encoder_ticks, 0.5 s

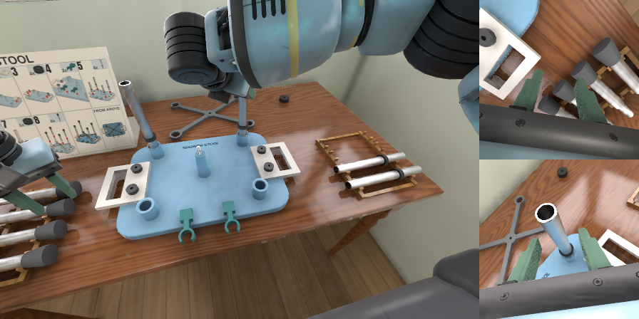R joints 152 11 -113 87 69 -93 -66, 661 -124 217, 59 -49 -64, -65 -76 -3, 52. L joints 131 57 -89 106 -86 94 -102, 517 299 109, -1 0 -100, -48 88 0, 45. Torso joints 246. Base. Camera 239 -18 444, 65 -16 -74, -24 -97 0
3778,2175,765,3035,2834,989,1293,52,3533,2693,1037,3257,1069,3116,891,45,246,0,0,2048

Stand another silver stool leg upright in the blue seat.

3776,2265,822,3205,2884,861,1824,52,3533,2693,1036,3257,1068,3115,891,45,246,0,0,2048
